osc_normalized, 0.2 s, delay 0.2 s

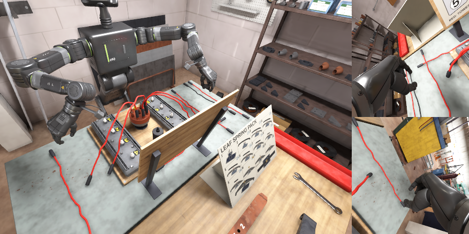R 494 -454 212, -33 -12 -94, 35 -94 0, 17, tips 15 24 124, 15 69 125, 6 43 74, -10 40 66, -21 39 60. L 603 292 209, -4 17 -99, -98 -18 1, 17, tips 16 -25 124, 15 -69 125, 6 -44 74, -10 -41 65, -21 -40 59. Base. Camera 1103 -425 764, -53 50 -68, 66 75 5

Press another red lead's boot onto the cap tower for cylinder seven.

[0.004, 0.006, 0.000, 0.000, 0.000, 0.000, 0.65, 0.000, 0.000, 0.000, 0.000, 0.000, 0.000, 0.000, 0.000, 0.000, 0.000, 0.000, 0.000, 0.000, 0.000, 0.000, 0.002, 0.005, -0.002, 0.000, 0.000, 0.000, 0.66, 0.000, 0.000, 0.000, 0.000, 0.000, 0.000, 0.000, 0.000, 0.000, 0.000, 0.000, 0.000, 0.000, 0.000, 0.000, 0.124, 0.127, 0.000]
